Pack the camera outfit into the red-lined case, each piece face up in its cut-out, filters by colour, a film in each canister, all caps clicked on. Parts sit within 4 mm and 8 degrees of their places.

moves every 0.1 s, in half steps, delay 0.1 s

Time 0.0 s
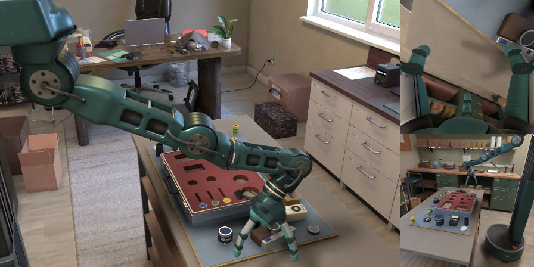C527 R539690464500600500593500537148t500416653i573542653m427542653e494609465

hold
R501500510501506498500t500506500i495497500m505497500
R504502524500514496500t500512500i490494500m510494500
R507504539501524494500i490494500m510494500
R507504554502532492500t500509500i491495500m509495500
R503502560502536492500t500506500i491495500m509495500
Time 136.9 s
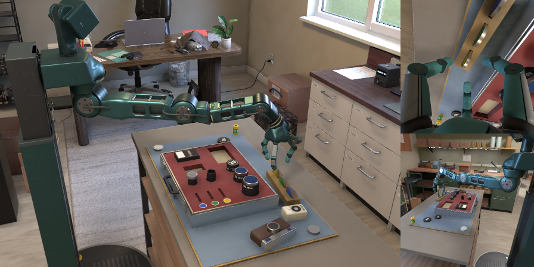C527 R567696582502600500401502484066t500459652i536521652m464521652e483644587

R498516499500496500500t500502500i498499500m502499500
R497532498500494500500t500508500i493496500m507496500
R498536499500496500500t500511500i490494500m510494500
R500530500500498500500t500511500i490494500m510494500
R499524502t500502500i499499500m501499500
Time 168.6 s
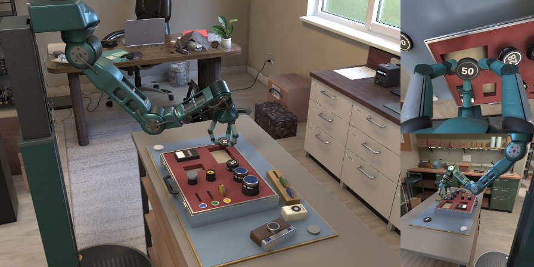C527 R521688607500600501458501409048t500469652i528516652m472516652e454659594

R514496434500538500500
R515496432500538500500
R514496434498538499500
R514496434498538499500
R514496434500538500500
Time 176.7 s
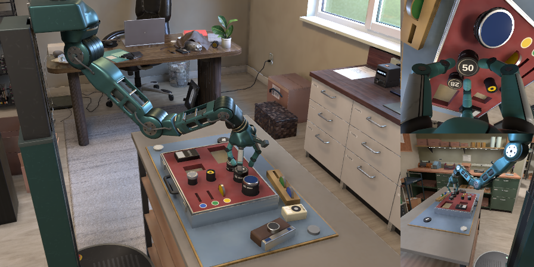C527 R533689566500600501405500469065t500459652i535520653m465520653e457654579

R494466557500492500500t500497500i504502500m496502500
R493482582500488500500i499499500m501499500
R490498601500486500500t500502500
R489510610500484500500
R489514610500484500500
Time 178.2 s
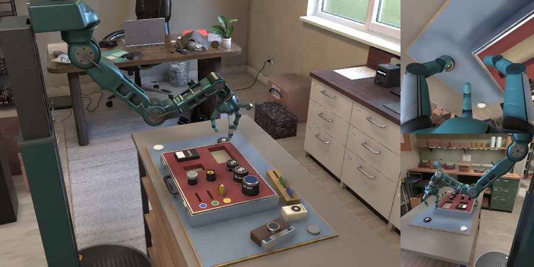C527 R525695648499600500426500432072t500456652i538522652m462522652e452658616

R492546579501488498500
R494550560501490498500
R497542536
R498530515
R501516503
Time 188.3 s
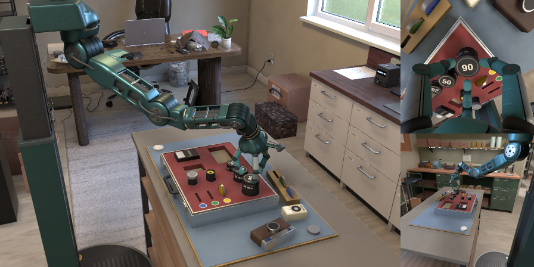C527 R539686545499600500416500445052t500466652i531518652m471517653e466635564

R499502502t500504500i496498500m505497500
Rt500504500i496498500m505497500
Rt500504500i496498500m505497500
Rt500504500i496498500m505497500
Rt500504500i496498500m505497500
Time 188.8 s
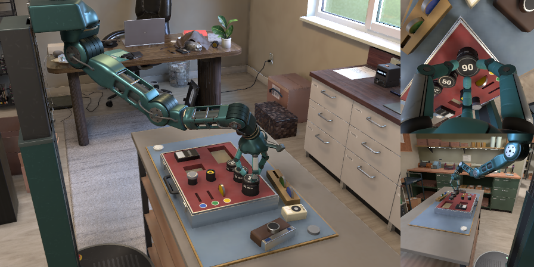C527 R539686545499600500416500445038t500472652i525514652m478513653e466635564

Rt500504500i496498500m505497500
Rt500504500i496498500m505497500
R500500500t500504500i496498500m505497500
Rt500504500i496498500m505497500
Rt500504500i496498500m505497500
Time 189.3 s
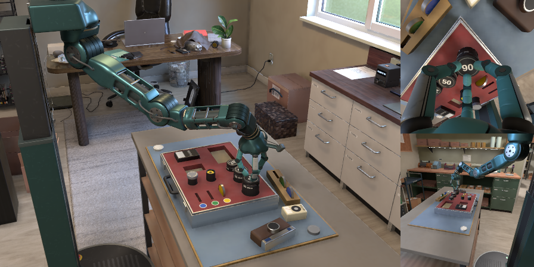C527 R539687545499600500416500445024t500478652i520511652m485509653e466635564

Rt500504500i496498500m505497499
R500502500t500504500i496497500m505497499
Rt500504500i496497500m505497500
Rt500504500i496497500
Rt500504500i495497500m504498500
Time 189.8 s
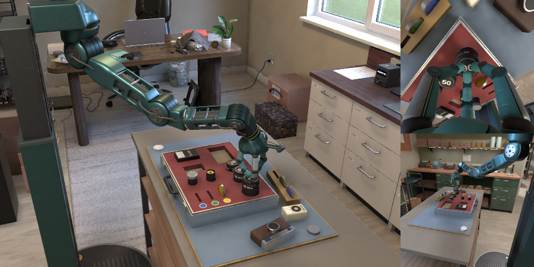C527 R539687545499600500416500445010t500485652i513508653m492504653e466635564

Rt500505500i495497500m504498500
Rt500505500i495497500
R499506502t500505500i495497500
R499512502t500505500i495497499
R499520502t500506500i495497499
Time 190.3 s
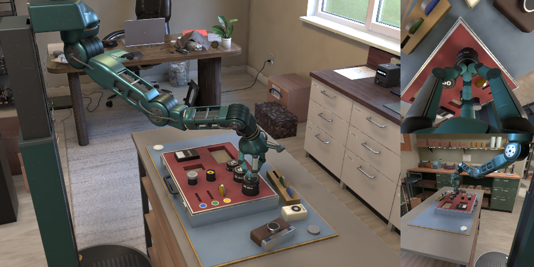C527 R539687545500600500416500445001t500490653i509505654m495503653e466635564

R499528502t500504498i494497497m505497497
R499536502t500510494i487492492m512493492
R499542502t500521486i473484479m526485479
R499544502t500530478i463479466m536479465
R502548501t500530478i463479465m537479464
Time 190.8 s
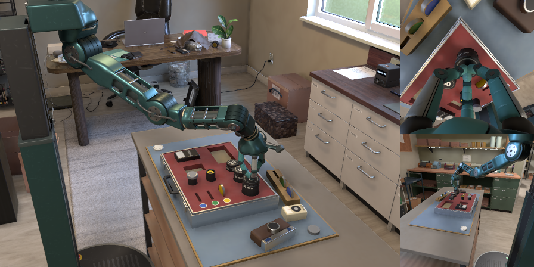C527 R539688545501600500416501445000t500493652i506503652m495503652e466635564

R502550501501500505500
R502552501
Rm536479465
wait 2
R502542501
R502532501
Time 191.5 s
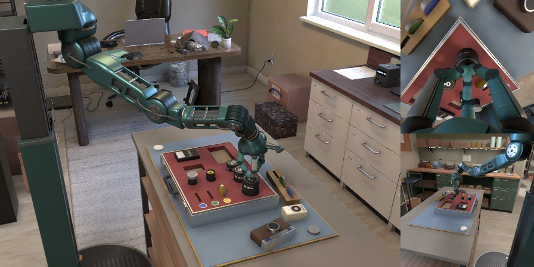C527 R539688545501600500416500445000t500494651i505503652m495503652e466634564

R502520501
R501508503
R500492504
R499474509
R496456526500498500500t500529479
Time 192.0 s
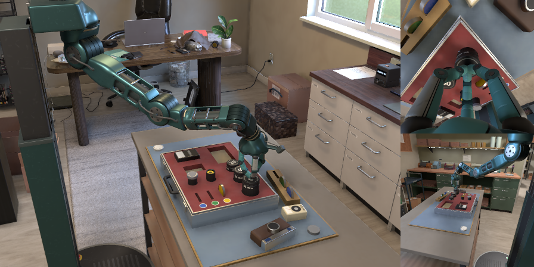C527 R539687545499600500416499445000t500494651i505503652m495503652e466635564

R492452549500496500500
R487464576500492500500
R484478596500490500500
R485488606500490500500
R485494606500490500500t500526481i467481469m534480468
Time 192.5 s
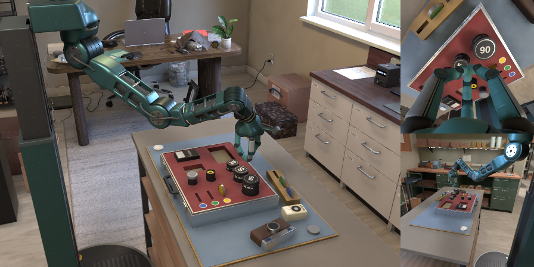C527 R536677563499600500420499440000t500494651i505503652m495503652e464644575

R483496606502490501500t500521486i473485477m528484476
R483498606502490501500t500514491i480489485m521488485
R483498606500490500500t500508495i488493492m513493492
R483498606500490500500t500501498i497498497m504498497
R485498606502490501500t500501499i498499498m503498498
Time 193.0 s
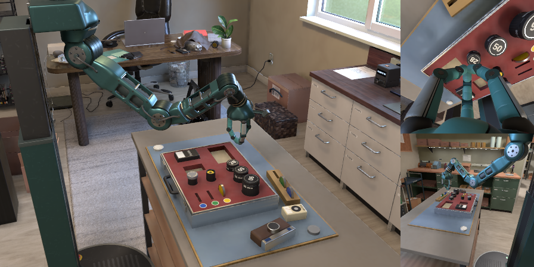C527 R532676589500600500425500434000t500493652i506503652m495503652e462650587

R485496606502488501500t500501499
R484496605500488500500
R483498606500490500500
R483498606500490500500
R484498607500490500500
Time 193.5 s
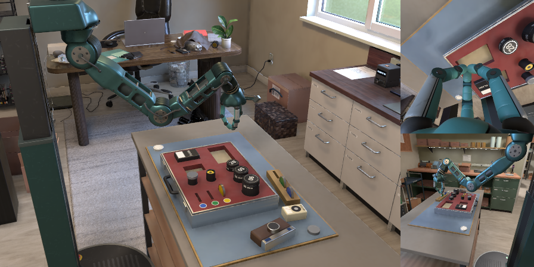C527 R528675618499600500432499426000t500491652i507504652m494503652e460653602

R485496606500490500500t500501500i499500500m499500500
R485496603503490499500
R485498594503490499500
R485498582500492500500
R491498558500494500500t500502500
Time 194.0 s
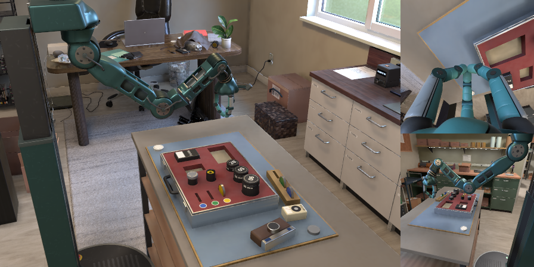C527 R523674646500600500440500420001t500491652i508505653m493504653e459651616

R495498535
R498500515t500501500i502501500m498501500
Rt500509493i487493490m513492490
Rt500512492i484491488m517490488
Rt500515490i480488485m521488484
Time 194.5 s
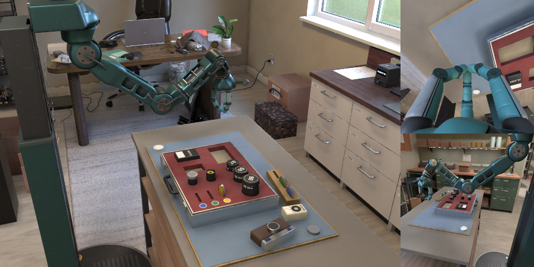C527 R522674655500600500442500419000t500492652i507504652m493504652e459650620

Rt500508495i489493493m512493492
Rt500501499i497498498m503498498 B496500494
Rt500499500i499500500m501500500 B490500484
B483500472
Ri499499499m502499499 B477501461
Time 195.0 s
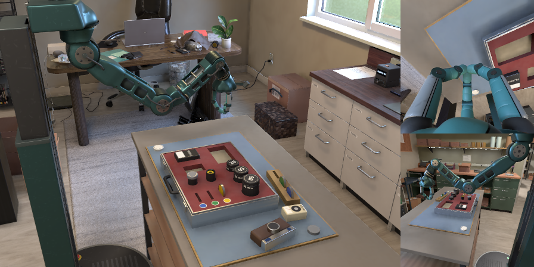C527 R521675648499600500438500421000t500491651i507504651m493504652e456650616

R496496495 B470501450
B464502442
B460502436
Ri498499499 B457503429
B455503425
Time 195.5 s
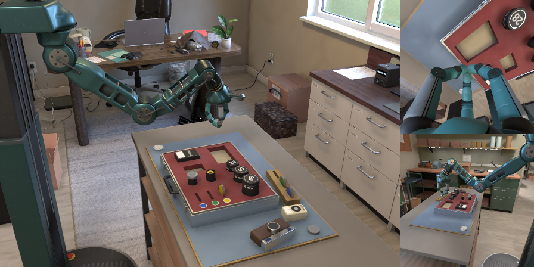C527 R511674610500600500422500437001t500491651i508504651m493504651e441650594

R498500499t500502499 B453504423
R500500500 B452504423
Ri497498499 B452504423
Rt500502500m503498499 B454503427
B457503431
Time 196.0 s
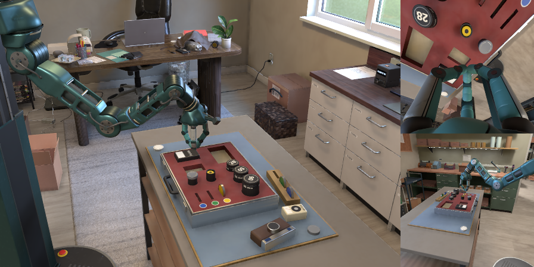C527 R488674570500600501409500460000t500491651i507504651m493504651e419650575

B461503437
Rt500503499 B465502443
B471502454
R502502504 B477501462
B483501473
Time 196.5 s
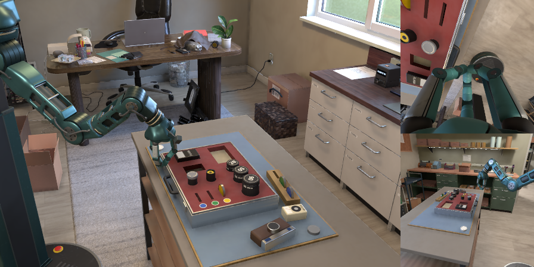C527 R462674543500600500402500480000t500492652i507504651m493504652e394650562

B490501484
R505502503m504498498 B498501492
Ri496498499 B506501493
R505502499 B514501485
B523500475
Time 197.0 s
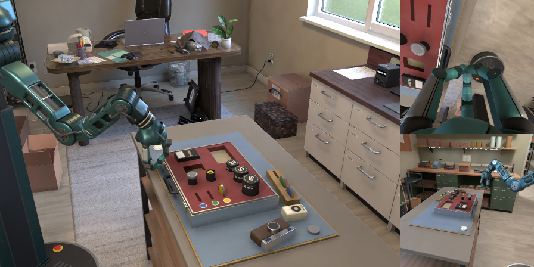C527 R458674539500600500401500484000t500492652i507504652m493504652e389650560

R501502494t500503499 B532500465
B539499458
B546498451
B553497445
B558497442
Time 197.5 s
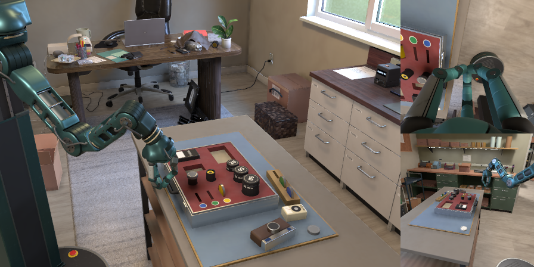C527 R467674509500600500400500498000t500492652i507504652m493504652e400650542

R500502496 B563496438
B566496435
B569495432
Ri496498498 B571495431
B571494430
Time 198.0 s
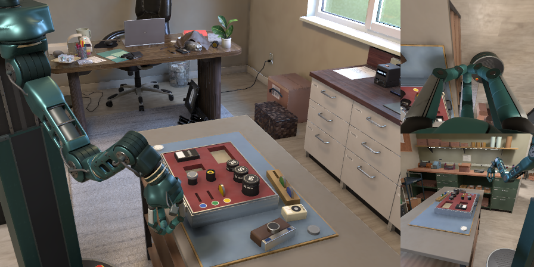C527 R472675449500600501403499524000t500492652i507504652m493504652e416650496

Rm505497498 B570495434
B568495437
B565495441
B560496445
B555496451
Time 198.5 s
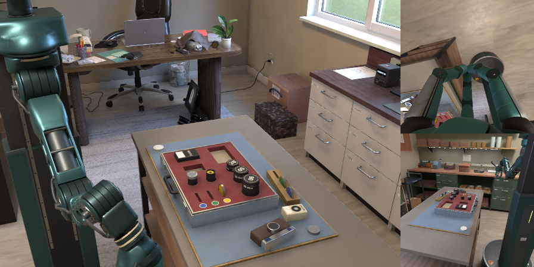C527 R462675396500600501411500546000t500492652i507504652m493504652e419650454

B549497456
R499496506 B542497463
B535498471
B526498478
B518498486
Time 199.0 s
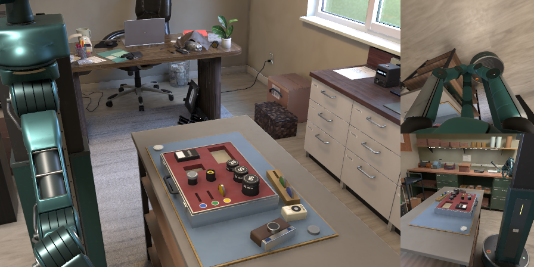C527 R452675368500600501418500557000t500492652i507504652m493504652e417650432

R501496505 B509499493
B502499500
B500499506
B502499513
B503499521
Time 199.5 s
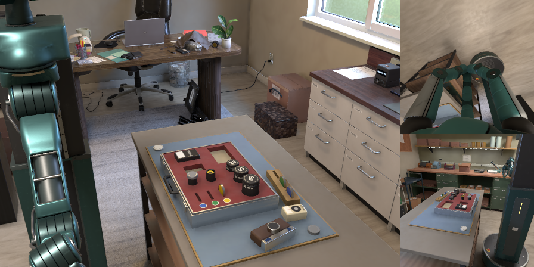C527 R453674365500600500418500558000t500492652i507504652m493504652e417650427

R502504497 B504499530
B506499537
B507499545
B508499553
R502500501500498500500 B508499559
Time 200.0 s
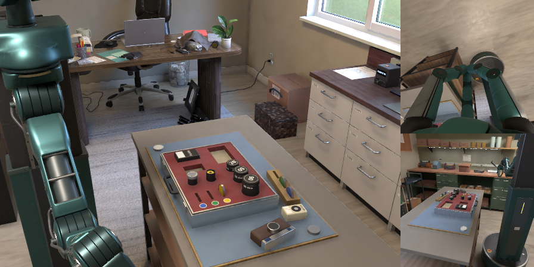C527 R472674372500600500411500547000t500492652i507504652m493504652e427650429

R502500501 B509499565
R502500501 B510499570
B511499576
R502500501 B512500581
B512500585
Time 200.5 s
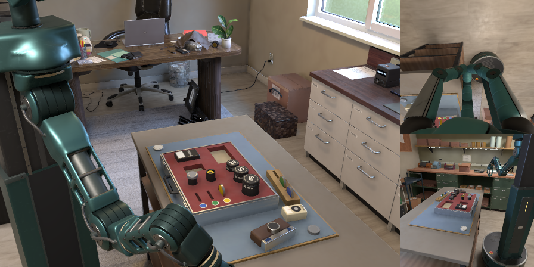C527 R504674391500600501403500523000t500492652i507504652m493504652e446650436

R502500501 B512500587
B513500589
B513500590
B513500592
B513500592
